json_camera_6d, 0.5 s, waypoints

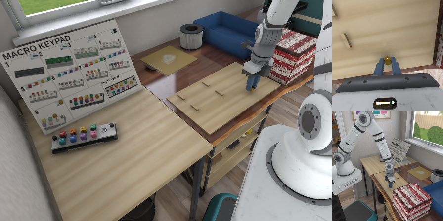R 350 -99 855, 3 71 71, 86 -39 35, 21. Base. Camera 577, -4 -72 -70
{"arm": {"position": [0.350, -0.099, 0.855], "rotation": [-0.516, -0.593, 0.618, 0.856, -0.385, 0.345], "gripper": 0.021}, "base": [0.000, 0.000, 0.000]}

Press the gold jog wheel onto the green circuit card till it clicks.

{"arm": {"position": [0.262, -0.099, 0.812], "rotation": [-0.689, -0.490, 0.533, 0.723, -0.507, 0.469], "gripper": 0.000}, "base": [0.000, 0.000, 0.000]}
